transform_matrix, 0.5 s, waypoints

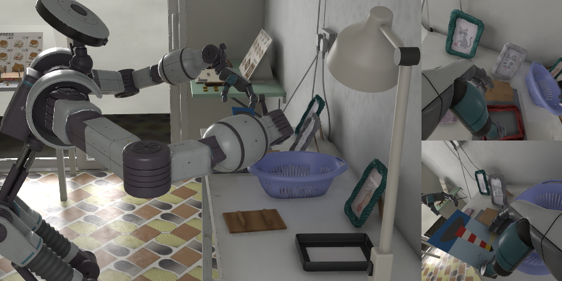R 655 -259 177, -42 77 -49, 91 35 -23, 73, tips 21 10 154, 34 102 155, 9 105 154. L 738 143 186, -33 -77 -55, -92 13 37, 87, tips 21 -5 153, 33 -112 155, 9 -112 154. Base. Camera 27 -1961 827, 26 90 -34, 96 -27 0
right matrix: 0.004 0.907 -0.422 0.655 0.538 0.353 0.765 -0.259 0.843 -0.230 -0.486 0.177; gripper: 0.073; thumb: 0.021 0.010 0.154; index: 0.034 0.102 0.155; middle: 0.009 0.105 0.154
left matrix: 0.208 -0.921 -0.330 0.738 -0.626 0.135 -0.768 0.143 0.752 0.366 -0.548 0.186; gripper: 0.087; thumb: 0.021 -0.005 0.153; index: 0.033 -0.112 0.155; middle: 0.009 -0.112 0.154
base: 0.000 0.000 0.000

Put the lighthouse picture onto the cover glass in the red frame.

right matrix: 0.489 0.852 -0.189 0.667 0.270 0.058 0.961 -0.139 0.830 -0.521 -0.201 0.174; gripper: 0.058; thumb: 0.022 0.019 0.154; index: 0.034 0.099 0.154; middle: 0.009 0.101 0.154
left matrix: 0.523 -0.787 -0.328 0.727 -0.438 0.082 -0.895 0.123 0.731 0.612 -0.302 0.188; thumb: 0.021 -0.004 0.153; index: 0.033 -0.111 0.155
